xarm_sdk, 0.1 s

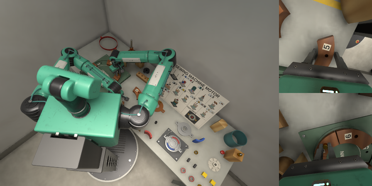R 533 -50 57, 1 1 -100, -74 68 0, 16. L 295 -81 19, 0 0 -100, -82 57 0, 64. Base. Camera -146 -245 1015, 47 0 -88, 8 -100 4
right.set_servo_cartesian([532.9, -50.0, 57.4, 180.0, 1.0, -132.6])
right.set_gripper_position(125)
left.set_servo_cartesian([294.8, -81.2, 19.2, 180.0, 0.0, -124.6])
left.set_gripper_position(495)
base.move(0.0, 0.0, 0.0)

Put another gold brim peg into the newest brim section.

right.set_servo_cartesian([533.0, -49.9, 56.3, 180.0, 1.1, -132.6])
right.set_gripper_position(0)
left.set_servo_cartesian([294.9, -81.1, 19.1, 180.1, 0.2, -124.6])
